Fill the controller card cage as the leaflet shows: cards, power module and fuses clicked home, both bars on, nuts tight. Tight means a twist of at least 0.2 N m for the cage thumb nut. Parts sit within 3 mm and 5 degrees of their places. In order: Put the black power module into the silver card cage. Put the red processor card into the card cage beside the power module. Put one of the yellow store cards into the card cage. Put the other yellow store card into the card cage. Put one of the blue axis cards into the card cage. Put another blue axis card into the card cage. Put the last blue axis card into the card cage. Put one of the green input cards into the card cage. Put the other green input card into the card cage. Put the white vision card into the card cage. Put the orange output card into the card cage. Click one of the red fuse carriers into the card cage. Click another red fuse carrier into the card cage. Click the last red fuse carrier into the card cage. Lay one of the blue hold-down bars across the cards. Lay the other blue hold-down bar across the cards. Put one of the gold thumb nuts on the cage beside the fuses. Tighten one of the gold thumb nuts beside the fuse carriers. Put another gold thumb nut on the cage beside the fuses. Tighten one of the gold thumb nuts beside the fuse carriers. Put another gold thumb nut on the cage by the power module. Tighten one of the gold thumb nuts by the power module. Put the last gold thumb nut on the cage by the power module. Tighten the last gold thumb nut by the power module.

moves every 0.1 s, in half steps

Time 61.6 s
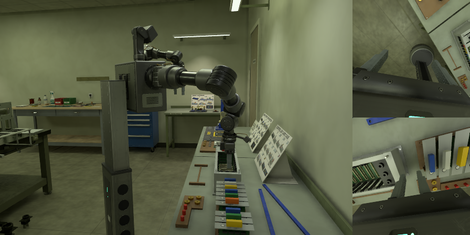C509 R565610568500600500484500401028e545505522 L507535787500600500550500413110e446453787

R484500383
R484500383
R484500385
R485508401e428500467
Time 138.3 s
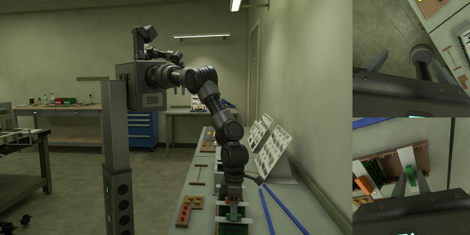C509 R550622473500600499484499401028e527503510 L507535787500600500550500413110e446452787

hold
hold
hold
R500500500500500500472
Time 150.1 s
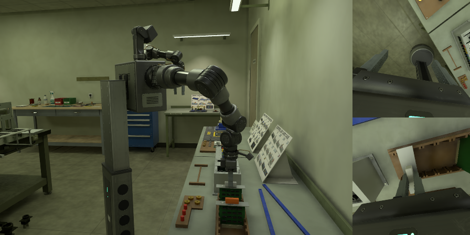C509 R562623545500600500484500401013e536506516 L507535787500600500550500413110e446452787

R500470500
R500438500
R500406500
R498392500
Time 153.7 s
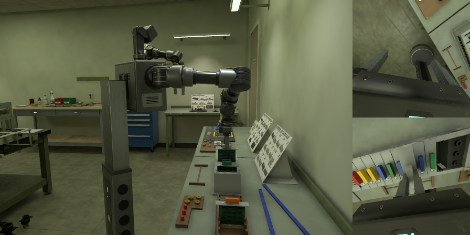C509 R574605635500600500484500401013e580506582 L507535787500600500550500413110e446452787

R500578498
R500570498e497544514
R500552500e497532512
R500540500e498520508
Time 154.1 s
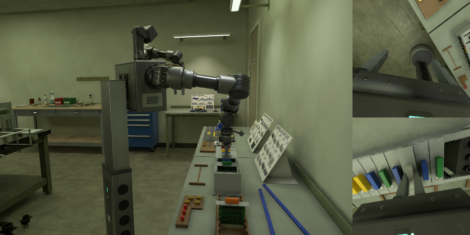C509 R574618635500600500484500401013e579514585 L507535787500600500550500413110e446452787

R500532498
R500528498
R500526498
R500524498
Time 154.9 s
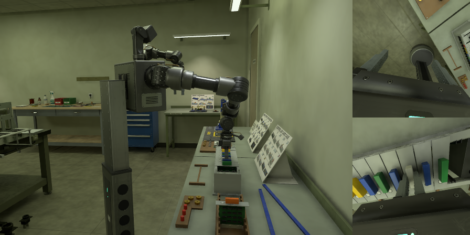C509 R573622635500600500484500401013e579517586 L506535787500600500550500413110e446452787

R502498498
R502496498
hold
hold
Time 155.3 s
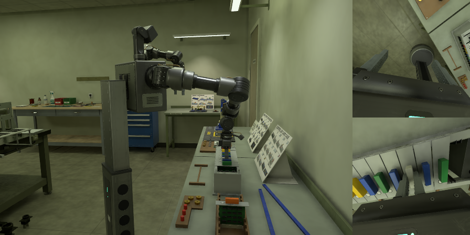C509 R573622635500600500484500401013e579517585 L507535787500600500550500413110e446452787

hold
hold
R500498500500500500515
R500500500
hold
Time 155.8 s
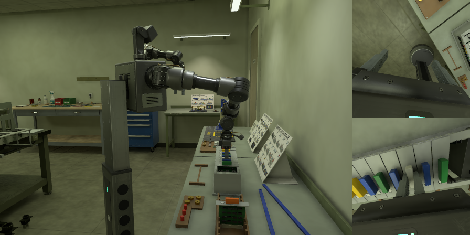C509 R573622635500600500484500401016e579517585 L507535787500600500550500413110e446452787

hold
hold
hold
hold
R500468498
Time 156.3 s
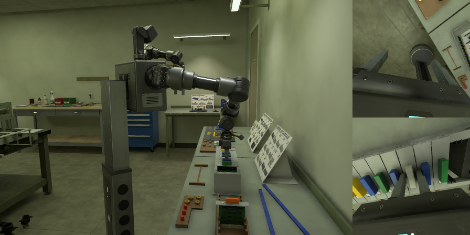C509 R573622635500600500484500401028e579517585 L507535787500600500550500413110e446452787

R497440488
R494434456
R488452420
R485474395
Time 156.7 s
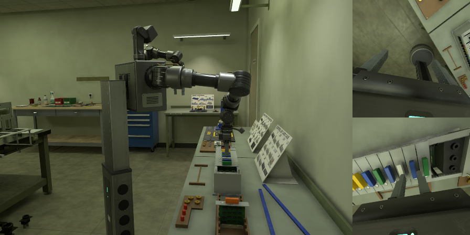C509 R572611625501600500484500401028e578510576 L507535787500600500550500413110e446452787

R484490383e468480387
R484500381
R484500383
R482500383
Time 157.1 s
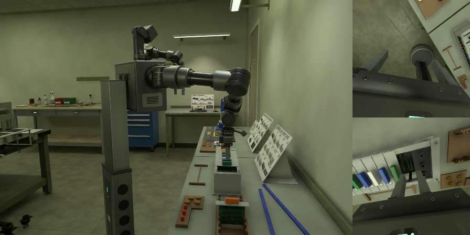C509 R569610601500600500484500401028e570507553 L507535787500600500550500413110e446452787

R482500383
R482500383
R482500381
R482500383
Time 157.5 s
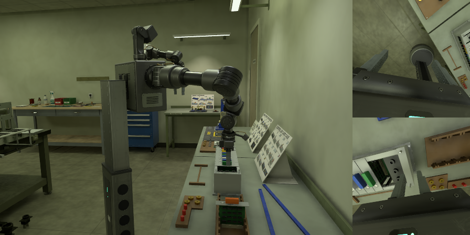C509 R566610578500600500485500401028e555506531 L507535787500600500550500413110e446452787

R484500383
R484500385
R484500383
R482500383
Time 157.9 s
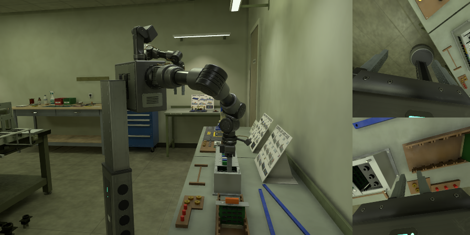C509 R562610554500600500485500401028e536504516 L507535787500600500550500413110e446452787

R484500383e408498452
R484500383
R484500385
R484500383
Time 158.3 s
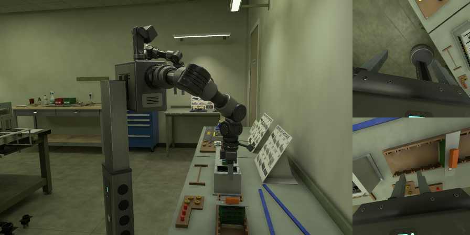C509 R559610531500600500485500401028e519503507 L507535786500600500550500413110e446452787

R484500383e441494481
R484500385e451498484
R485502389e461500490
R488516412e484500497
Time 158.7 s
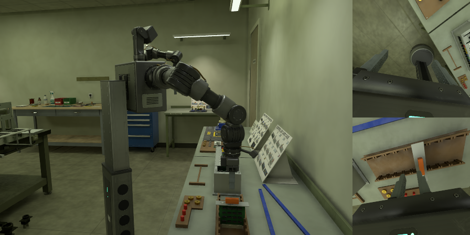C509 R556611509500600500484500401028e509502504 L507535787500600500550500413110e446452787

R491530444
R499526476
R502510492
hold
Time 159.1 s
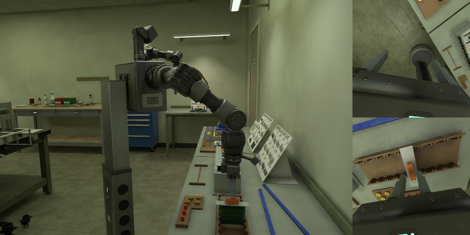C509 R556615503500600500485500401028e510503504 L507535787500600500550500413110e446452787

hold
hold
hold
R498518500
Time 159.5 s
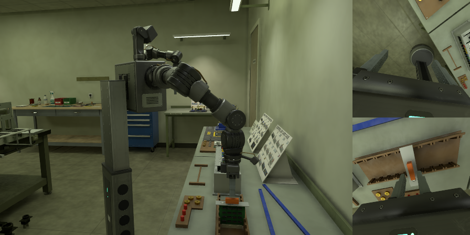C509 R555615503500600500484500401028e510503504 L507535787500600500550500413110e446452787

R498536500
R500544500
R500538500e533504510
R500522500e526496509
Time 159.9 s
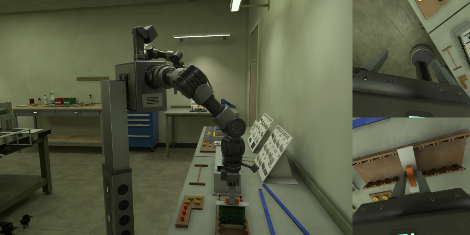C509 R555623503500600500484500401028e515505506 L507535787500600500550500413110e446452787

R498508500
R500500500
R498500500500500500472
hold
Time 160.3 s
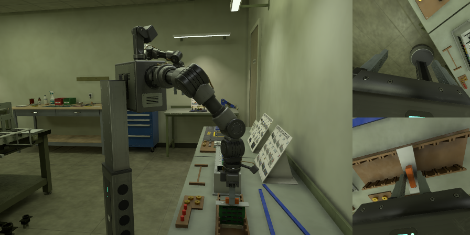C509 R555623503500600500485500401028e517504506 L507535787500600500550500413110e446452787

R500500500
hold
hold
hold
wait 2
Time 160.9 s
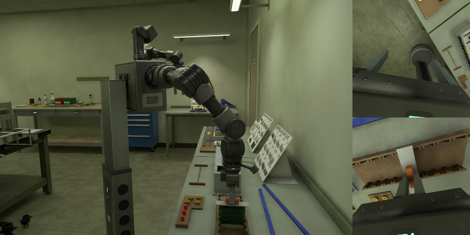C509 R555623503500600500485500401013e517504506 L507535787500600500550500413110e446452787

R500470500
R500436500
R498404500
R496388502e437466483
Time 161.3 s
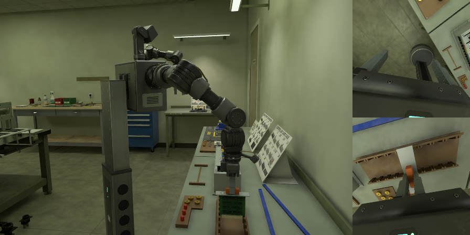C509 R555610503500600500485500401013e510500504 L507535786500600500550500413110e446452787

R498380502e441466487
R500384510e456466492
R506410540e478478497
R512438574e502478502
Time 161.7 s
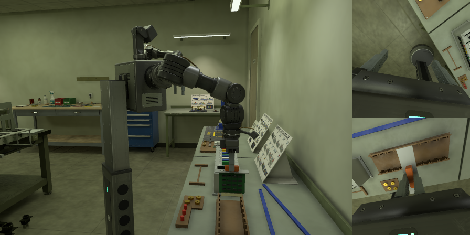C509 R555590508501600500484500401013e501494502 L507535786500600500550500413110e446452787

R515470601e528486507
R516488615e547492510
R516498619e553508509
R516500619
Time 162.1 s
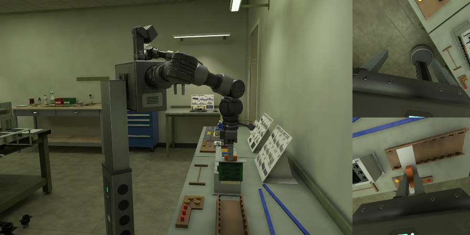C509 R559587530500600500484500401013e508493504 L507535787500600500550500413110e446452787

R516500617
R516500617e581528528
R516500617e586530532
R518498619
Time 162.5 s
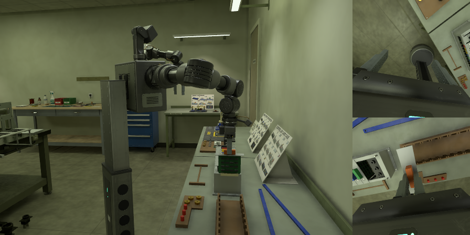C509 R562587554500600500484500401013e524498509 L507535786500600500550500413110e446452787

R516498617
R516500617
R516500617
R516500617
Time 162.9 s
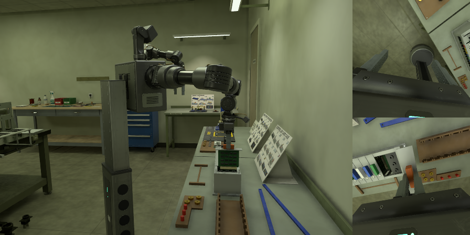C509 R565587577500600500484500401013e544503520 L507535787500600500550500413110e446452787

R514500619e598514589
R514500617e597494601
R516502615e589482608
R515510607e579476610
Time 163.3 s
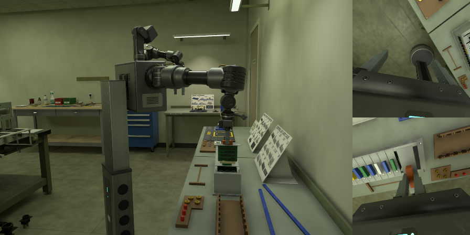C509 R568588600500600500484500401013e563503540 L507535787500600500550500413110e446452787

R510528578e556482587
R506542540e533488556
R501534512e513496525
hold
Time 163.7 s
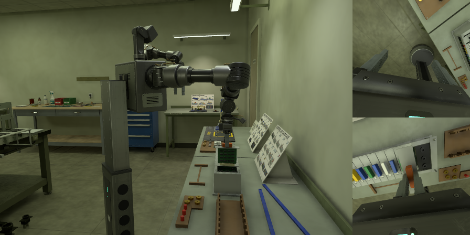C509 R569594608500600500484500401013e571500553 L507535787500600500550500413110e446452787

R500502498
hold
hold
R500512502
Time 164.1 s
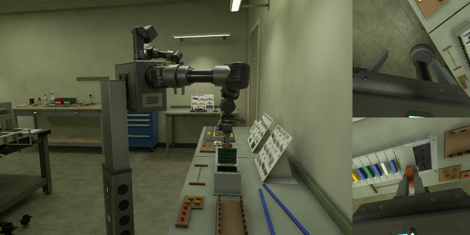C509 R569595608500600500484500401013e571500553 L507535787500600500550500413110e446452787

R500526500
R500534498
R500536498
R500548498
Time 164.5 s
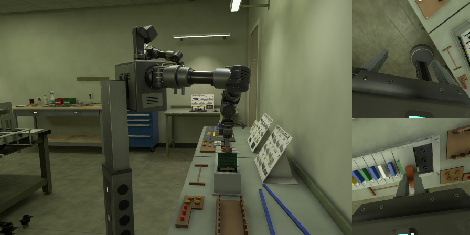C509 R569602608500600500485500401013e571504554 L507535787500600500550500413110e446452787

R500564500
R500574500
R500576500
R500562500
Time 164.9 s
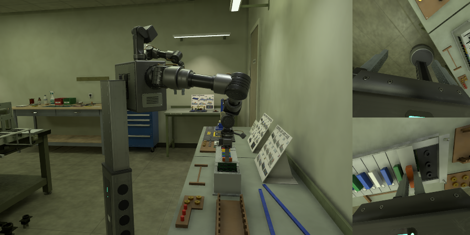C509 R569616608500600500485500401014e572512557 L507535787500600500550500413110e446452787

R500546498
R500534498
R500528498
R500526498
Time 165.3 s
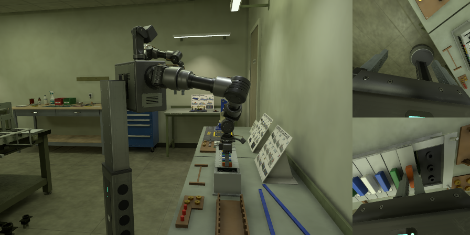C509 R569621608500600500485500401013e571516558 L507535787500600500550500413110e446452787

R500524500e503510512
R500520500
hold
hold
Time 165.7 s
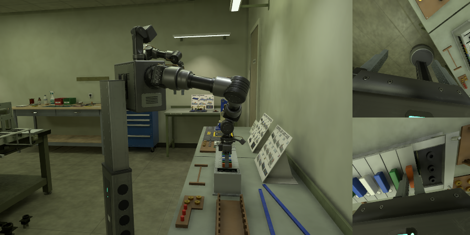C509 R569622608500600500485500401013e572516559 L506535787500600500550500413110e446452787

hold
R500506498
R500498498
R500496498
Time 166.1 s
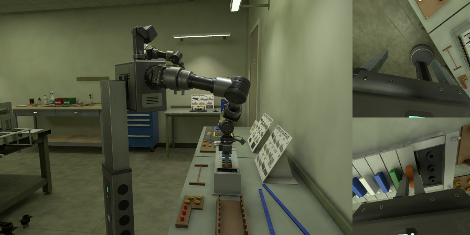C509 R569622608500600500485500401013e572516559 L507535787500600500550500413110e446452787

hold
hold
hold
hold
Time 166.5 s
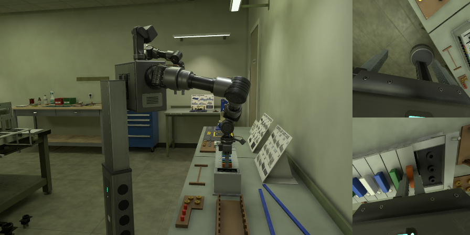C509 R569622608500600500485500401013e572516558 L507535787500600500550500413110e446452787

R500498500500500500515
hold
R500500500
hold
